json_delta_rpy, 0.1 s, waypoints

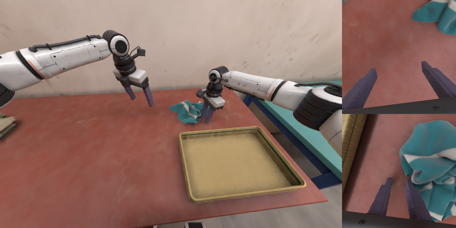R 594 -195 820, 0 0 -100, 94 35 0, 31. L 596 144 948, 18 -9 -98, -46 -89 0, 100. Base. Head 0 45. Camera 151 0 1296, 71 0 -71, 0 -100 0

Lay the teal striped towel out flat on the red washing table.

{"right": {"position": {"x": 9.9, "y": 12.8, "z": -3.5}, "rotation": {"roll": 0.0, "pitch": -0.1, "yaw": 0.1}}, "left": {"position": {"x": 0.4, "y": 0.0, "z": -0.2}}, "base": {"forward": 0.0, "left": -0.1, "turn_left": 0.0}, "head": {"pan": 0.5, "tilt": 0.0}}
